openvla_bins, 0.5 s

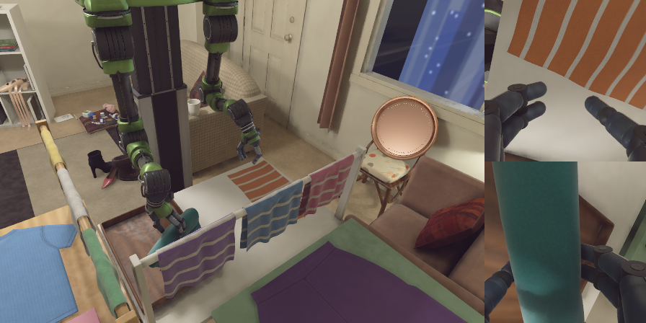R -239 257 1108, 42 80 42, 86 -20 -47, 56, tips 0 -54 145, 12 19 147, -12 18 147. L 30 -13 1400, -4 81 59, 81 37 -46, 40, tips 0 29 145, 12 -28 147, -12 -28 147. Base. Camera 1004, 5 -80 -59

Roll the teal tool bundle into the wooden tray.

121 144 117 126 168 162 84 128 128 128 128 128 128 128 128 128 128 128 128 128 128 128 81 128 128 128 128 128 128 128 128 128 128 128 128
